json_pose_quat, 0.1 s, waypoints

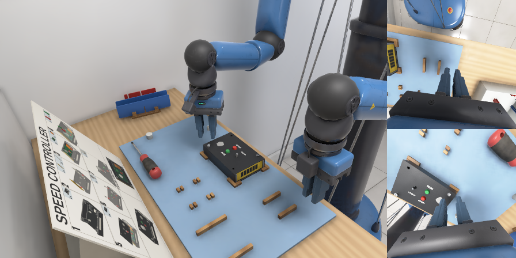R 439 -110 87, 0 0 -100, 70 -71 0, 24. L 391 213 95, 0 0 -100, 1 100 0, 12. Camera 774 460 566, -37 -73 -57, -85 52 -10
{"right": {"position": [0.439, -0.110, 0.087], "rotation": [0.000, -0.925, -0.380, -0.001], "gripper": 0.024}, "left": {"position": [0.391, 0.213, 0.095], "rotation": [0.000, -0.003, -1.000, -0.001], "gripper": 0.012}}

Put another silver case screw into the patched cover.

{"right": {"position": [0.431, -0.126, 0.089], "rotation": [0.000, -0.851, -0.525, -0.001]}, "left": {"position": [0.391, 0.212, 0.095], "rotation": [0.002, -0.008, -1.000, 0.001]}}
